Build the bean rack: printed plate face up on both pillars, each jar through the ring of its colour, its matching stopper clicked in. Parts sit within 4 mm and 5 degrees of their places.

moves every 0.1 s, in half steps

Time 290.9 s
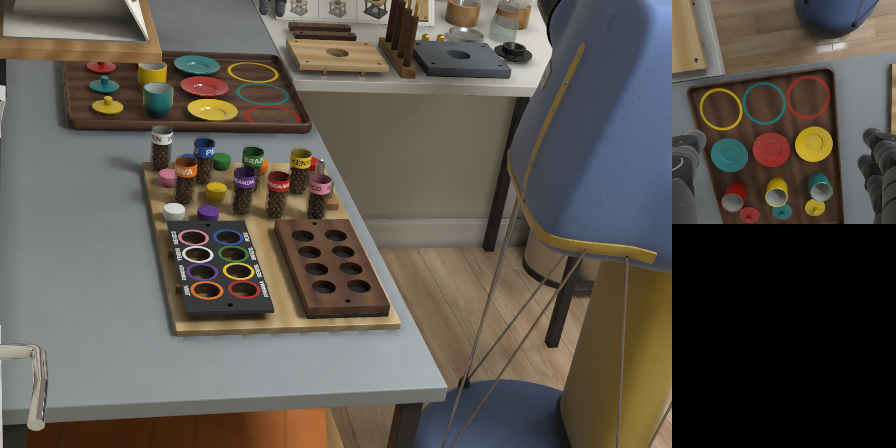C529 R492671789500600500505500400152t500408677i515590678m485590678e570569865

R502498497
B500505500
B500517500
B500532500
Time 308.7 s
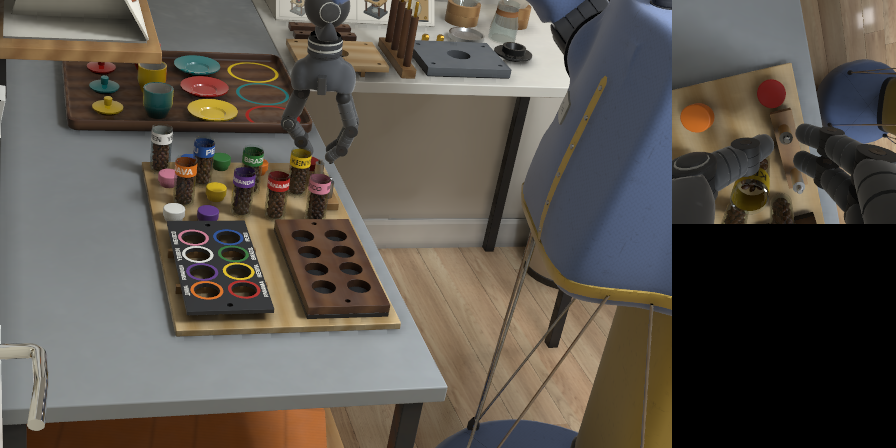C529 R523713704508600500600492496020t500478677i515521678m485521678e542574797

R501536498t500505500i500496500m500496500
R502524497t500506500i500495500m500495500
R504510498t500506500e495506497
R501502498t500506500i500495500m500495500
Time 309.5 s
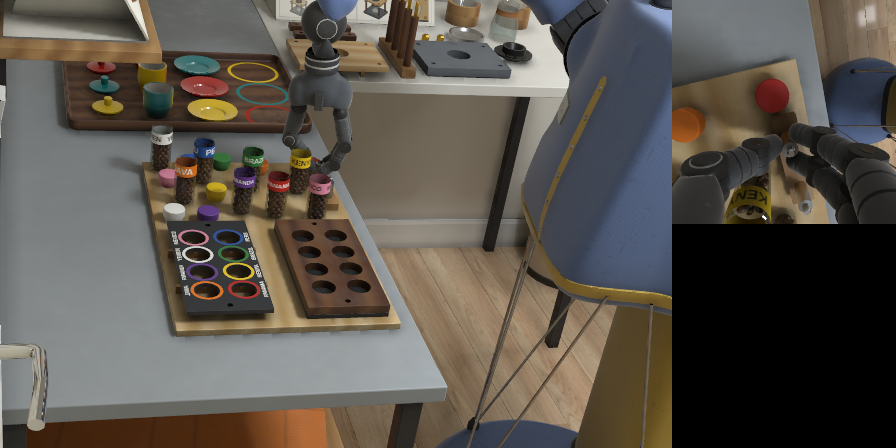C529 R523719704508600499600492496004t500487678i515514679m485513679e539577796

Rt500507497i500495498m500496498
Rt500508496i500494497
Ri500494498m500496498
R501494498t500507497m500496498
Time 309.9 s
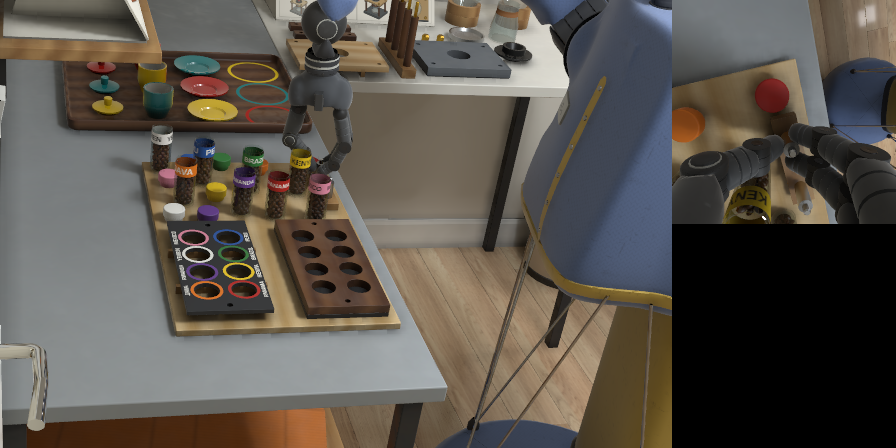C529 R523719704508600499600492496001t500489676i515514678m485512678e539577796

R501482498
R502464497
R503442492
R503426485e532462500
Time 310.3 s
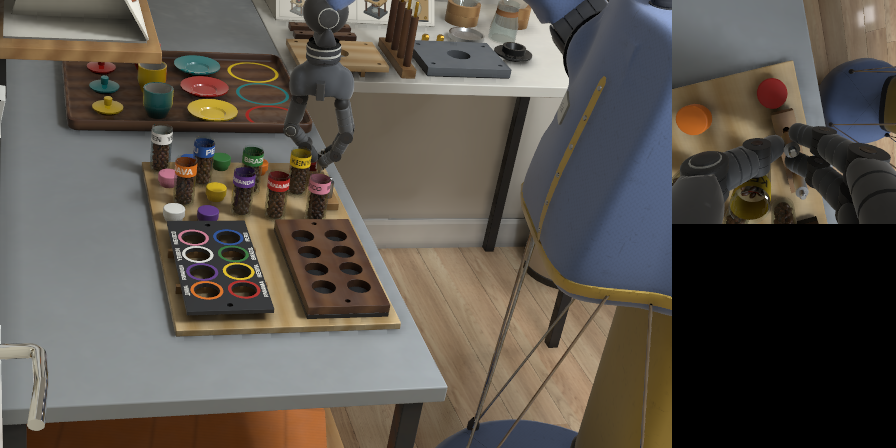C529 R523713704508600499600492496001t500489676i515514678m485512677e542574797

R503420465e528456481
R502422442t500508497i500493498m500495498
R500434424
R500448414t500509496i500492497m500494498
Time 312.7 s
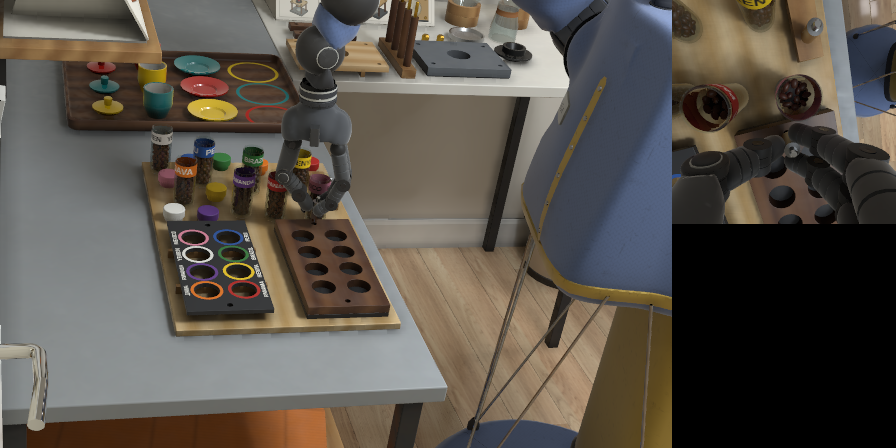C529 R521715659508600500600492496000t500490676i515513678m485512677e529575755

R502508497
R502510497
R503508500
R503508500
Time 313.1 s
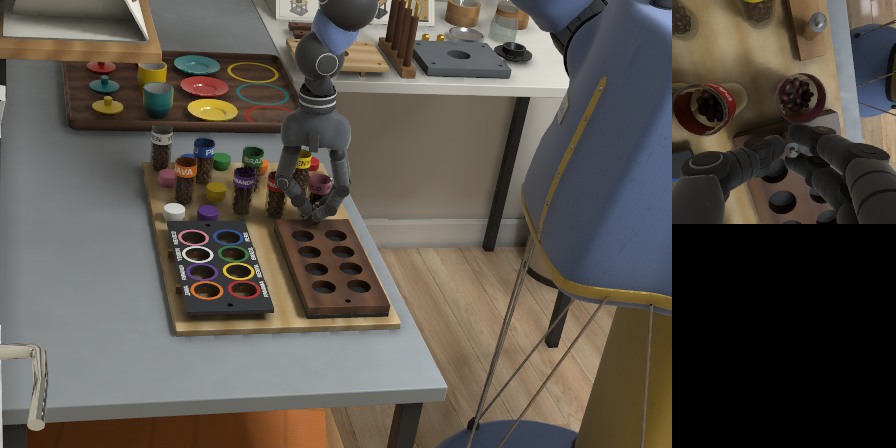C529 R521717659508600500600492496000t500490676i515513678m485512677e528576754

R501504498e500502497
hold
R504498498
hold
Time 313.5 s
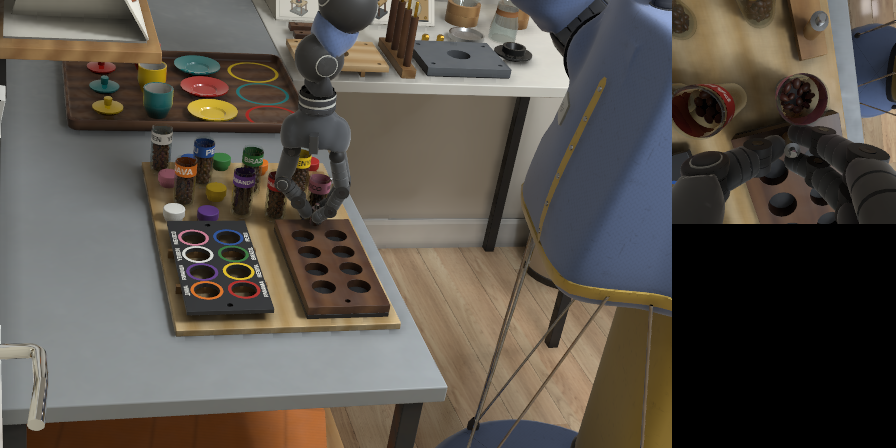C529 R522718659508600500600492496000t500490676i515513678m485511677e528576753

R501498498
hold
hold
hold
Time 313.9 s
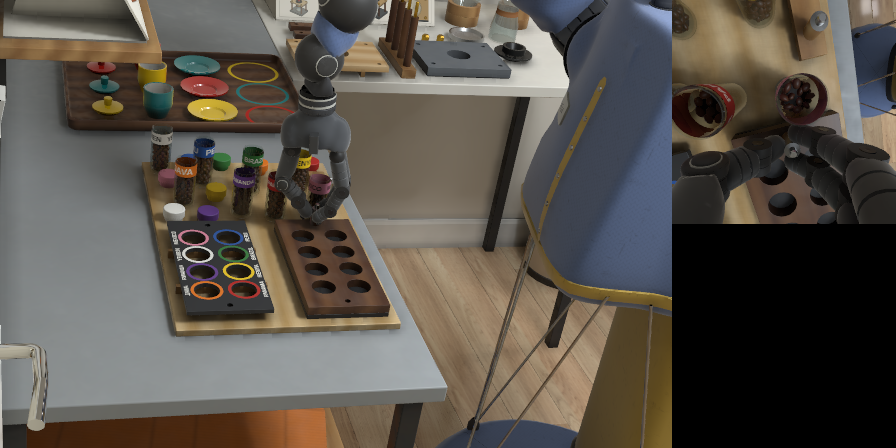C529 R521718659508600500600492496000t500490676i515513678m485511677e528576753

hold
R502498497t500503498i500497499m500498499
R502496497t500494500i500503500m500505500
R502492497t500488500i500507500m500509500
R501482498t500488501i500508500m500510501
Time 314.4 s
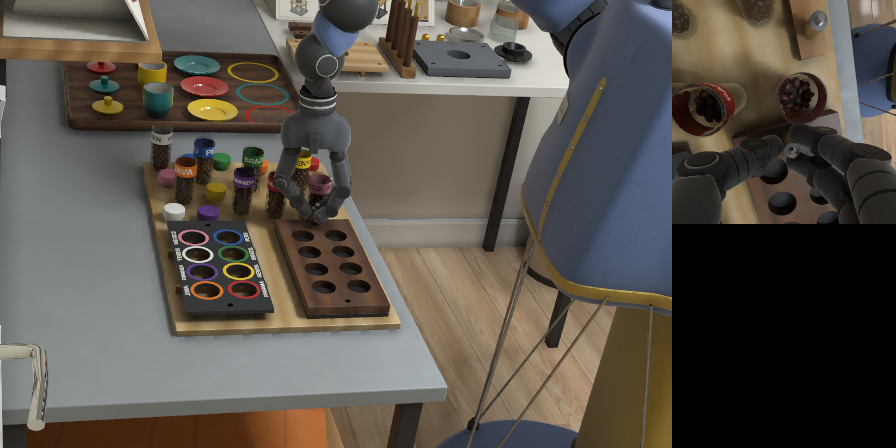C529 R521717659508600500600492496008t500485676i515516678m485515677e528576753

R503468500500498500500i500507500
R503448502500492500500t500497500i500503500m500503500
R504430508502486501500
R508424530502482501500i500499500m500499500
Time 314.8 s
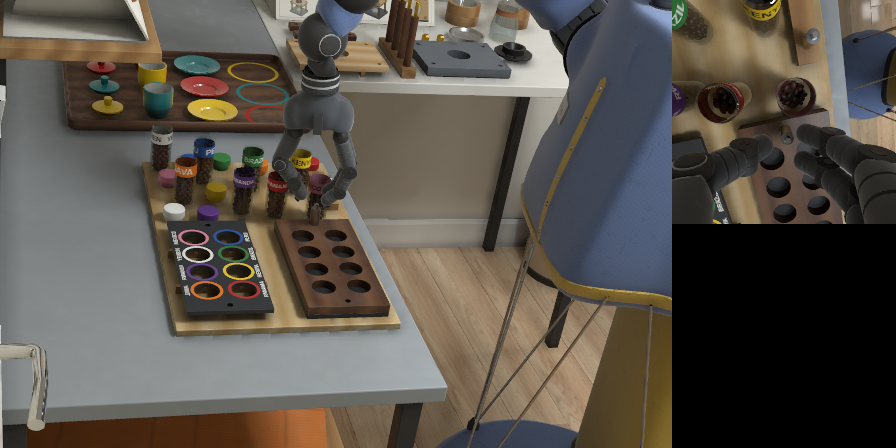C529 R522707660508600500600492501022t500477676i515522678m485521678e532570756

R513430558500478500500
R517460583500478500500e539470579
R519496594501478498500e527488576
R518530584503478500500e509506560
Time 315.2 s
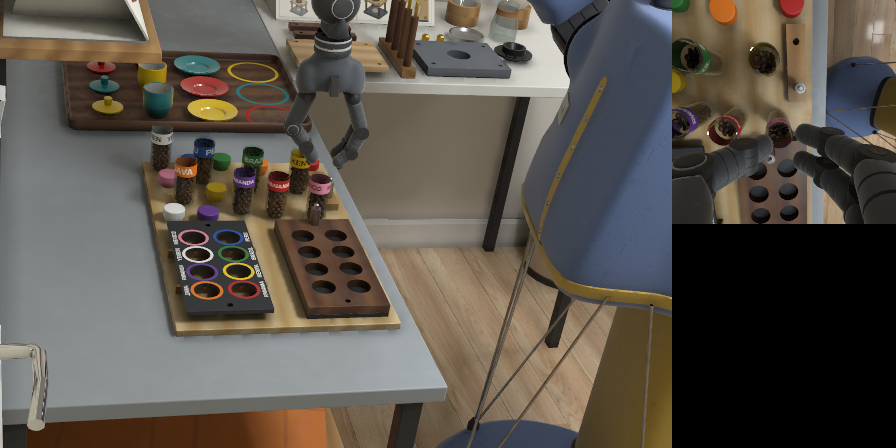C529 R524699673507600501599493515021t500477676i515521678m485521678e541563772

R516546568503478500500e496518544
R510548544503482500500e488520523
R506536526500488500500e488518513
R506520512500494500500e491512506
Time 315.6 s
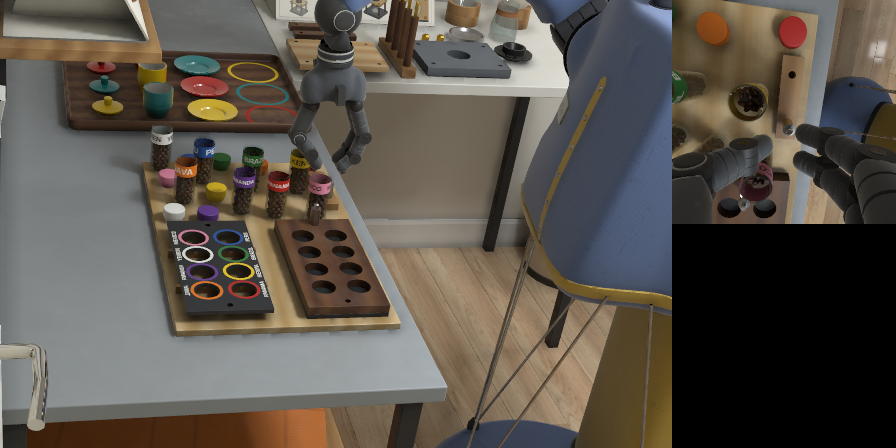C529 R527708686507600502595492530021t500477676i515521678m485521678e540567778

hold
hold
hold
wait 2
R502498501
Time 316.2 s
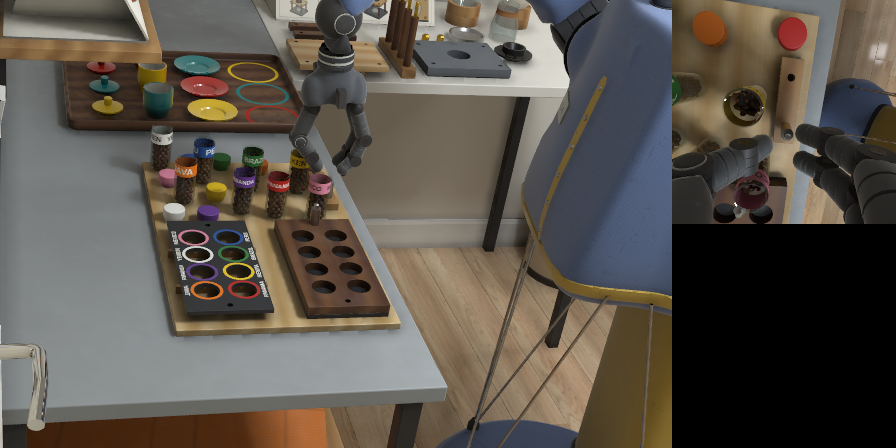C529 R527709687507600502595492530021t500477676i515521678m485521678e539567778

hold
hold
hold
R503516495
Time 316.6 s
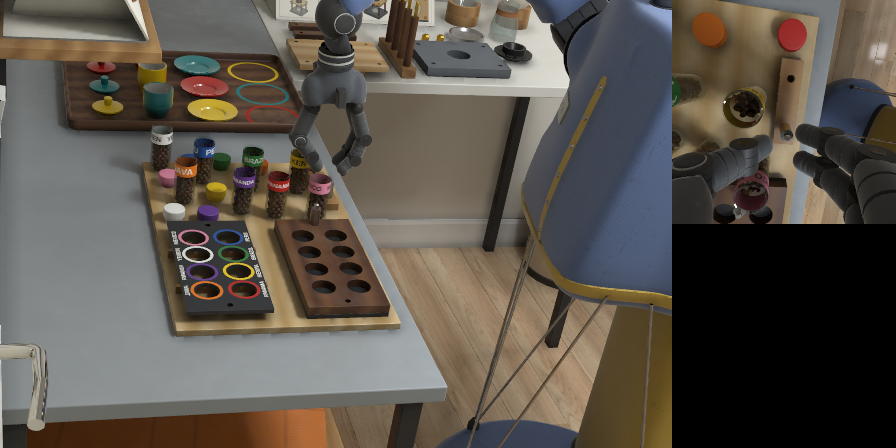C529 R527709687507600502595492530021t500477676i515521678m485521678e539567779

R503536495503500500500
R502544497
R501538498t500503500i500497500m500496500
R503524500t500504500i500496500m500495500
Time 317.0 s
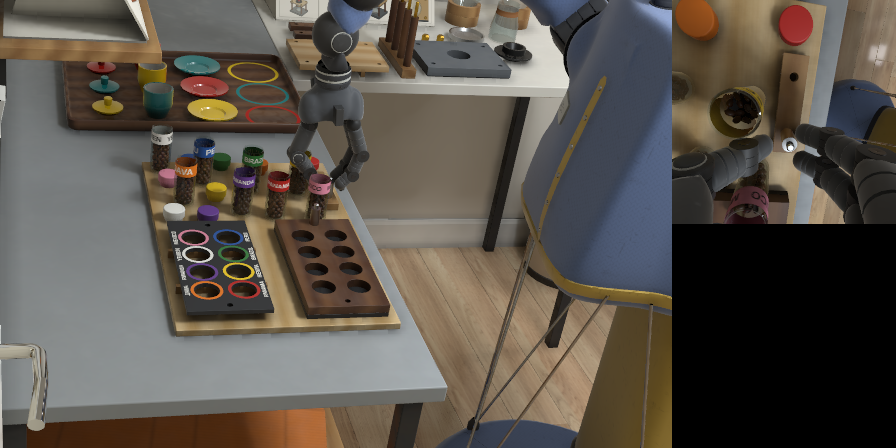C529 R527717687508600503595492530021t500477676i515521678m485520678e534572775

R503510500i500496500m500495500
R504502498t500504500i500496500m500495500
Rt500504500i500496500m500495500
Rt500504500i500496500m500495500
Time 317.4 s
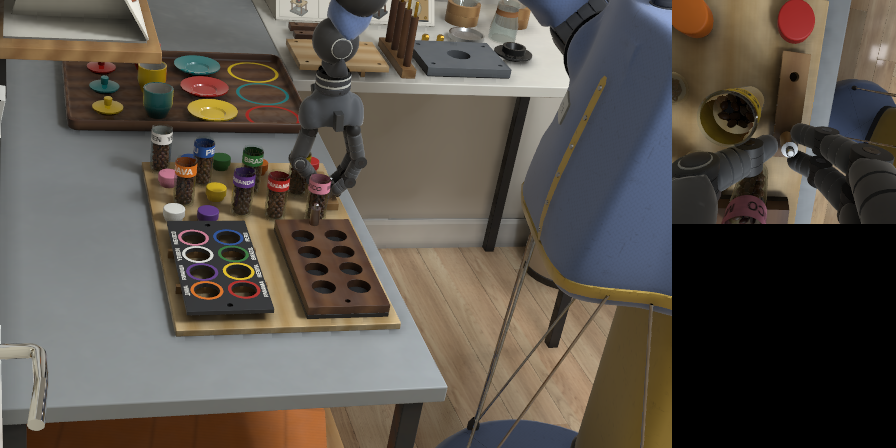C529 R528719687508600503595492530009t500483676i515515678m485514678e533573775

Rt500504500i500496500m500495500
Rt500504500i500495500m500495500
Rt500501499i500499499m500498499
Rt500504498i500497498m500496498
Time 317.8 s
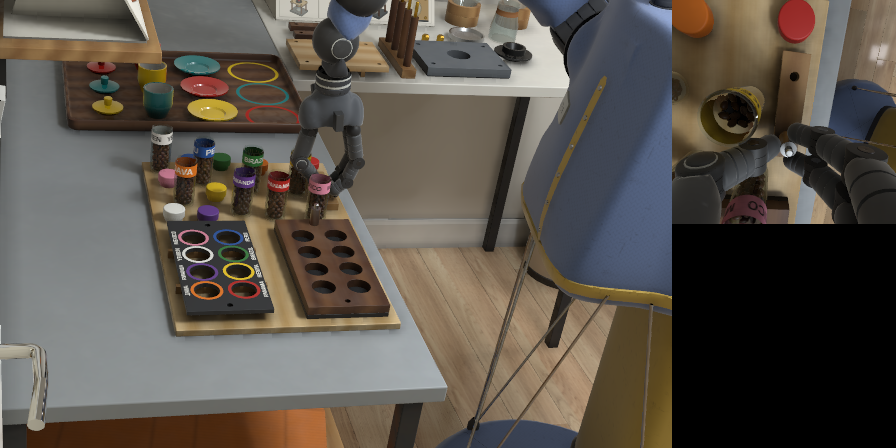C529 R528719687508600503595492530004t500485677i515513678m485510679e534573775

Rt500507496i500495497m500494496
R501494498t500509496i500494497m500494497
R501480498t500508497i500494498e511488505
R502464497m500495498e520478510
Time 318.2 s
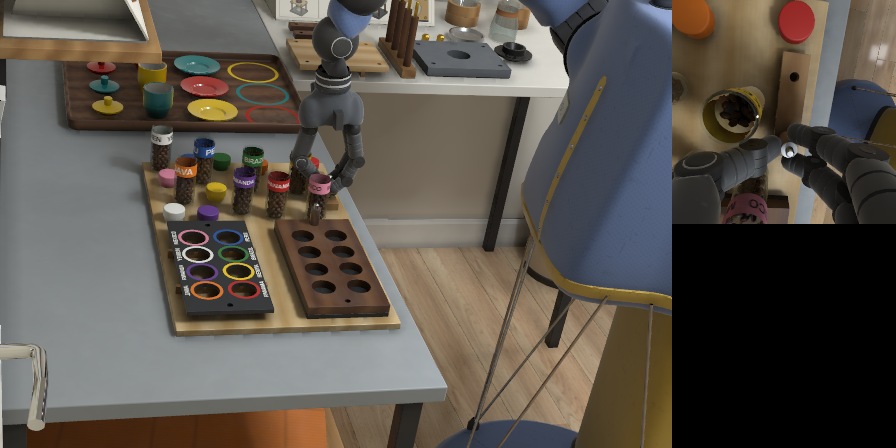C529 R527718687508600503595492530001t500487675i515512677m485508677e535572775

R503442492e527470510
R504424483e531462508
R505418462e528460488
R509424440e522464466
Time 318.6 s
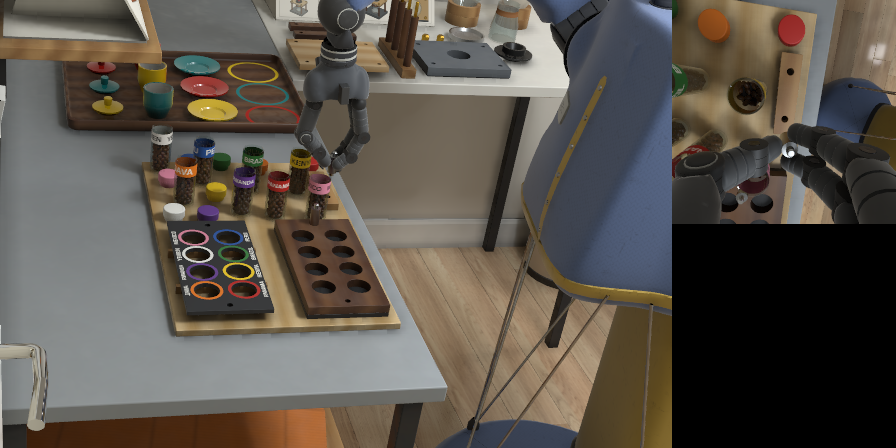C529 R528704684507600503595492530000t500487675i515513677m485507677e541564775

R510444417e507476441
R512464403e495486425
R513486399e486498416
R514498397e483506414
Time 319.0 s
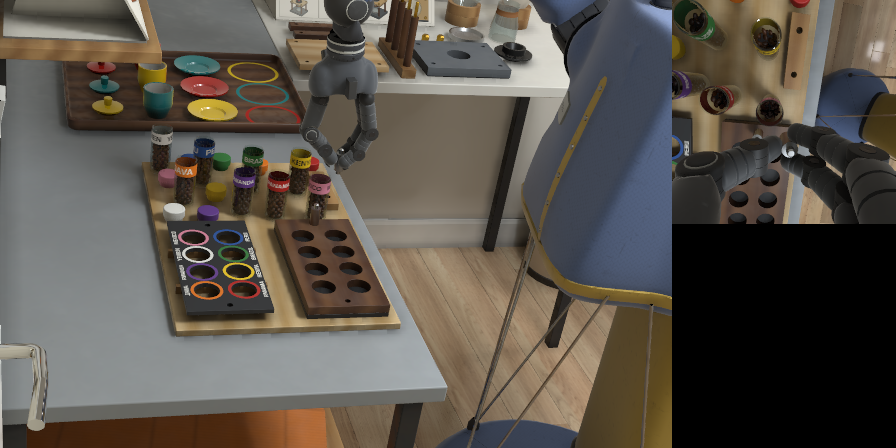C529 R529696667507600503595492530000t500487675i515513677m485507677e541560760

R516508398e479514412
R516514398e479518412
R515520400e481522410
R515524400e482526411
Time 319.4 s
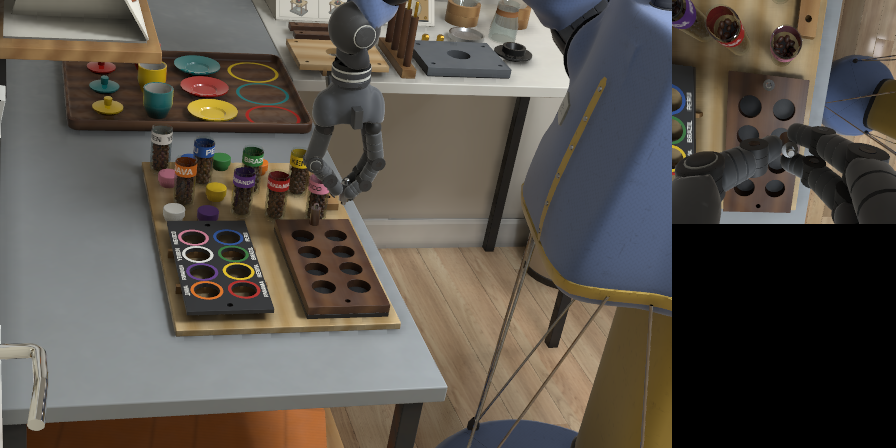C529 R532698646508600504595492530000t500487675i515513677m485507677e538563739

R513526399e485528411
R514528402e487532412
R512532403e489534411
R514534404497500500500e492536411
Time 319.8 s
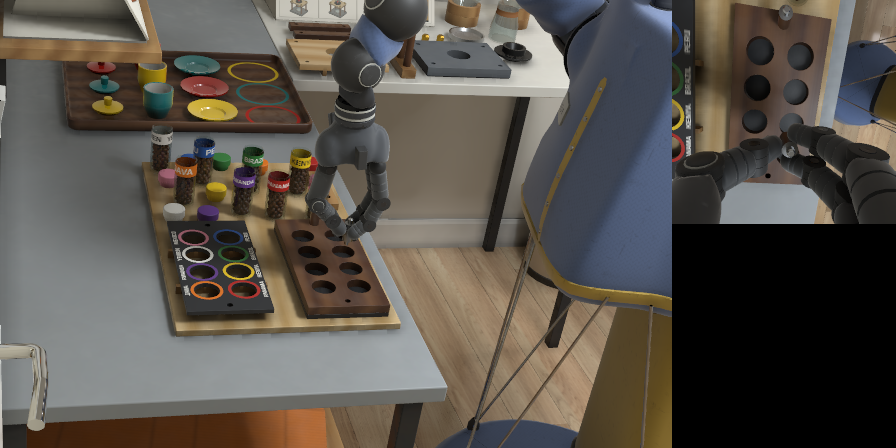C529 R534705623508600504595491530000t500487675i515513677m485507677e536569719

R513532409
R511530419
R510524438
R509516457
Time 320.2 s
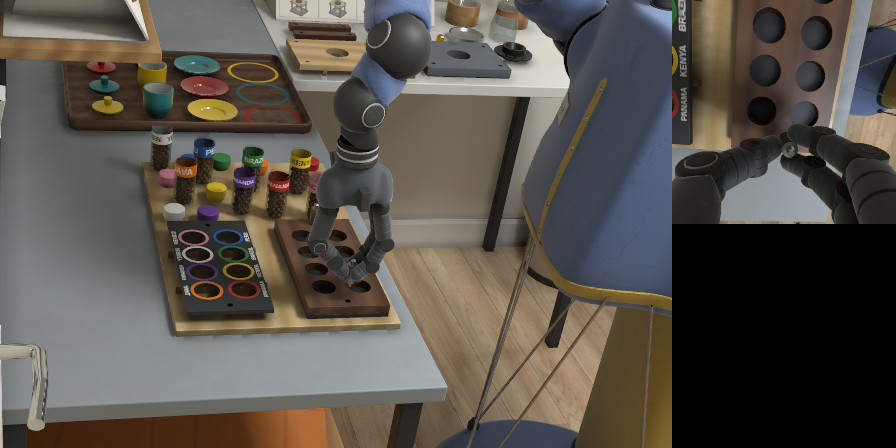C529 R536712606508600504595491530000t500487675i515513677m485507677e535576703

R505506479
hold
hold
hold
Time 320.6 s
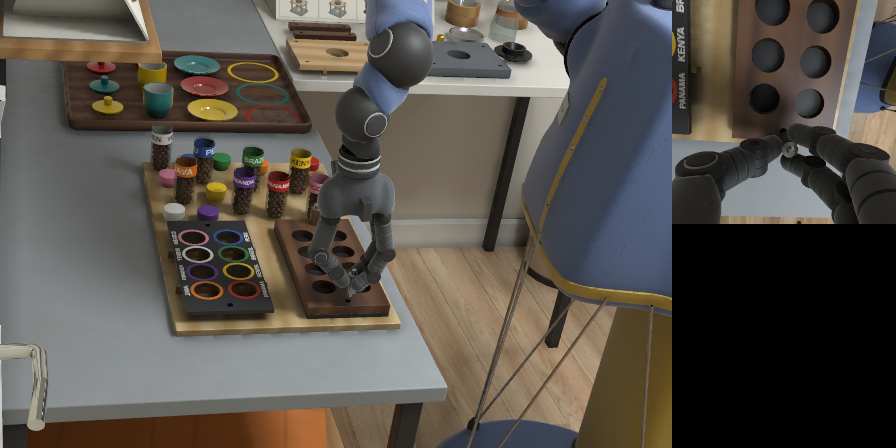C529 R537713603508600503595492530000t500487675i515513677m485507677e535577700

hold
hold
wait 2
R502500501
R499504502
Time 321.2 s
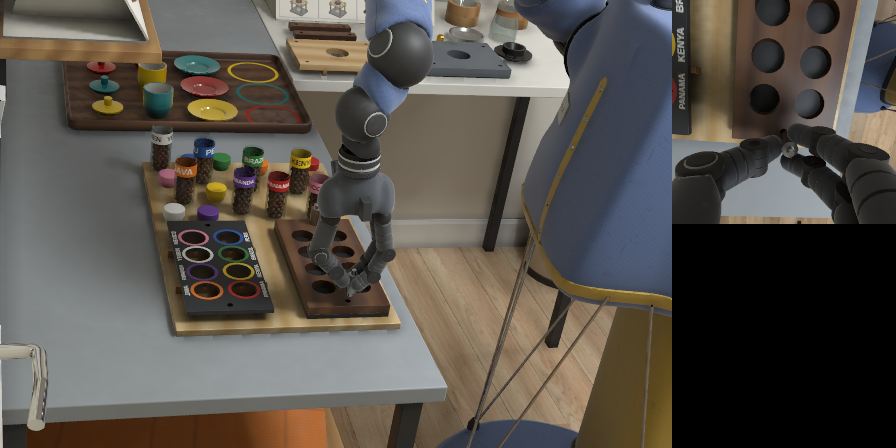C529 R536713603508600503595492530000t500487675i515513677m485507677e535577701

R499508502
R500510500
R503510500
R503510500
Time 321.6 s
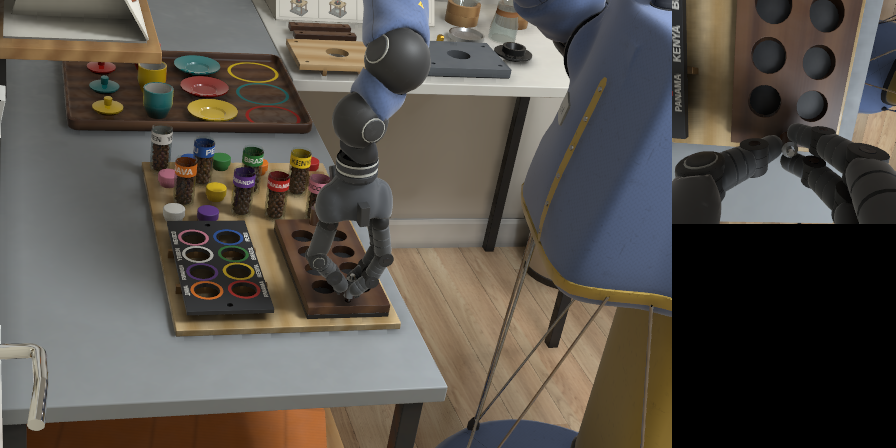C529 R536716603508600503595492530000t500487675i515513677m485507677e534578700

R503510500
R500510500
R500506500
hold
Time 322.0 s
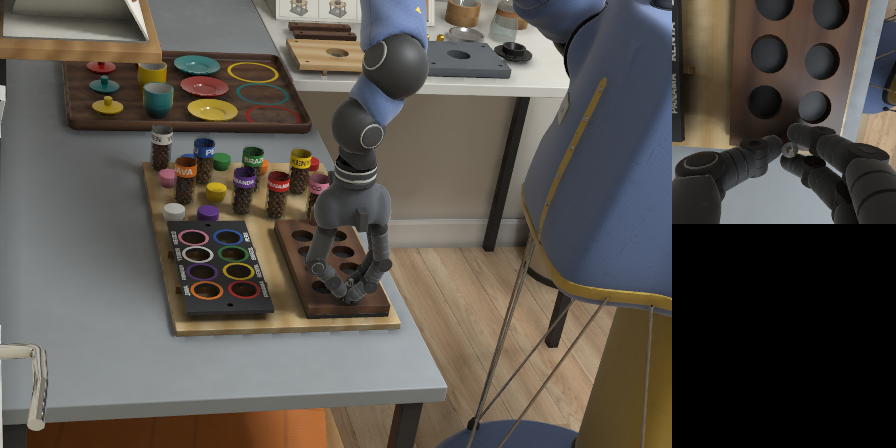C529 R536718603508600503595492530000t500487675i515513677m485507676e533580700

hold
R503500500t500505498i500495498m500497499
Rt500499499i500500499m500504500
Rt500493501i500506500m500511501
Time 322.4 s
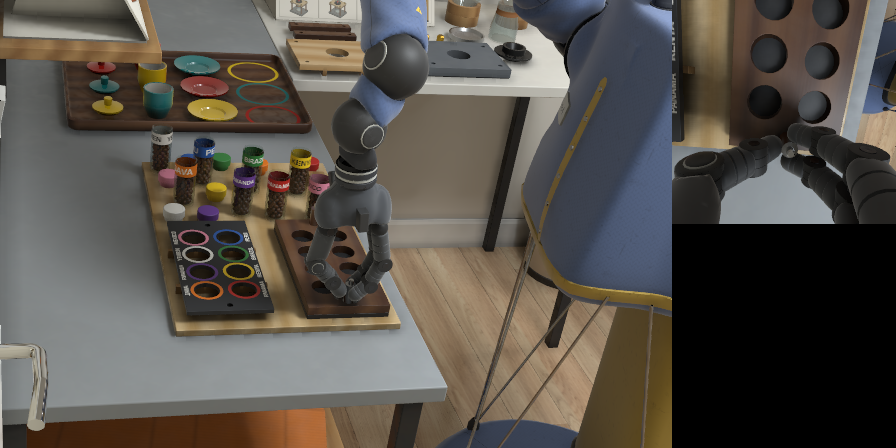C529 R536718603508600503595492530002t500486675i515513677m485508676e533580700

Rt500491502i500508501m500513502
Rt500491502i500508501m500513502
Rt500495501m500507501
Rt500498500i500502500m500502500
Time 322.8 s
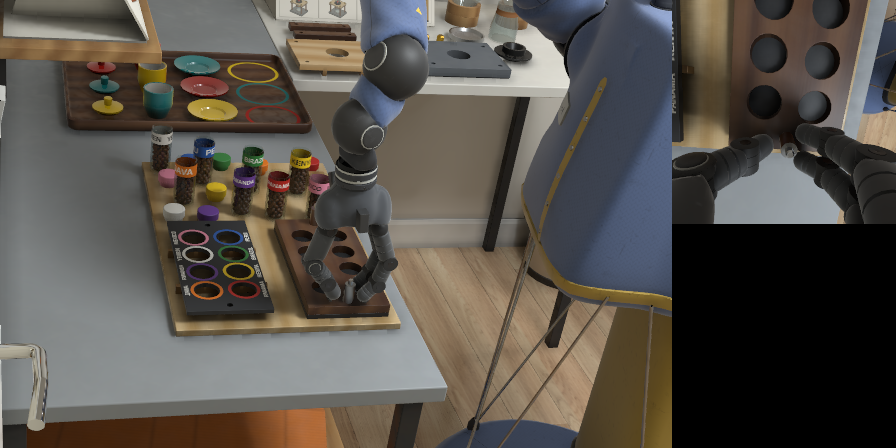C529 R536718603508600503595492530022t500477677i515521678m485522678e533580700

hold
R502496501
R502494501
R503488500
R503478500e509486501
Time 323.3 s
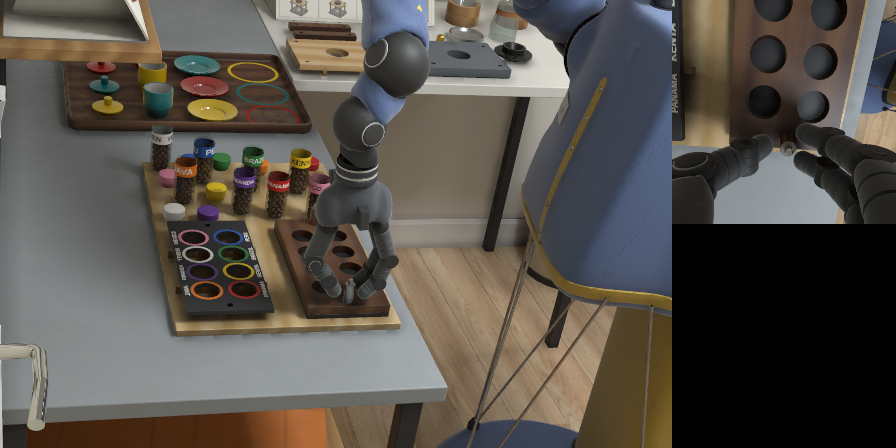C529 R536716603508600503595492530021t500477677i515521678m485521678e533579700

R497464500
R490448503499500502500
R471446509499502502500t500492500i500508500m500508500
R442458520499502504500t500483500i500517500m500517500
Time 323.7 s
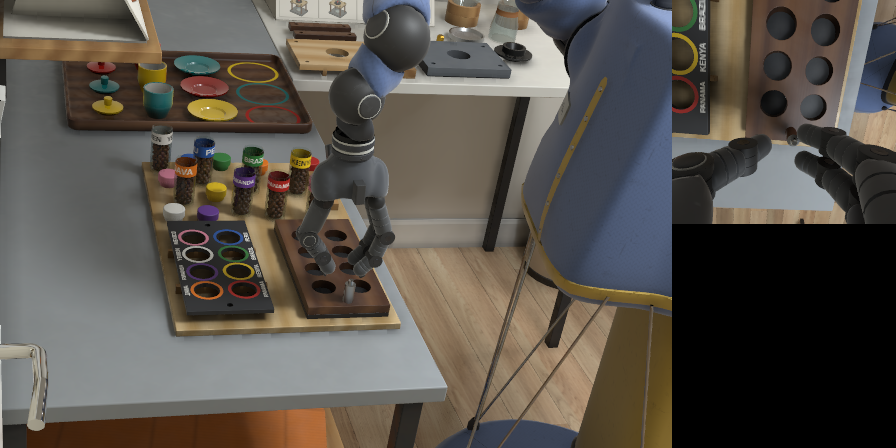C529 R532707605506600502595493530028t500474677i515525678m485525678e536574703

R420478526t500476500i500524500m500524500
R410488529500502503500t500473500i500527500m500527500e495496524
R409496531499504504500t500473500i500528500m500528500e493500520
R410500529t500473500i500528500m500528500e490506517
